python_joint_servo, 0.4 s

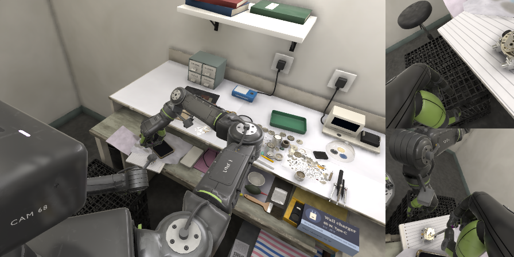R joints 89 47 -96 74 135 -74 -85, 507 -212 896, 1 11 -99, -21 97 11, 0, tips 18 37 106, 19 52 108, 7 45 63, -11 43 56, -22 42 51. L joints 60 -11 -94 71 31 -96 137, 448 -130 721, 9 -23 -97, -69 -72 11, 12, tips 15 -27 124, 15 -67 125, 6 -43 74, -10 -41 66, -22 -39 59. Torso joints 363. Camera -110 -171 1544, 71 -23 -67, -25 -97 7
right.servo_j([1.558, 0.829, -1.684, 1.284, 2.348, -1.291, -1.491])
right.gripper.move(0.000)
right.move_thumb(0.018, 0.037, 0.106)
right.move_index(0.019, 0.052, 0.108)
right.move_middle(0.007, 0.045, 0.063)
right.move_ring(-0.011, 0.043, 0.056)
right.move_little(-0.022, 0.042, 0.051)
left.servo_j([1.046, -0.193, -1.642, 1.243, 0.539, -1.668, 2.389])
left.gripper.move(0.012)
left.move_thumb(0.015, -0.027, 0.124)
left.move_index(0.015, -0.067, 0.125)
left.move_middle(0.006, -0.043, 0.074)
left.move_ring(-0.010, -0.041, 0.066)
left.move_little(-0.022, -0.039, 0.059)
torso.move(0.363)

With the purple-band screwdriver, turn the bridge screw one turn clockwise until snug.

right.servo_j([1.554, 0.838, -1.684, 1.297, 2.343, -1.269, -1.471])
right.move_thumb(0.019, 0.042, 0.104)
right.move_index(0.020, 0.048, 0.106)
left.move_index(0.015, -0.066, 0.125)
left.move_little(-0.021, -0.039, 0.059)
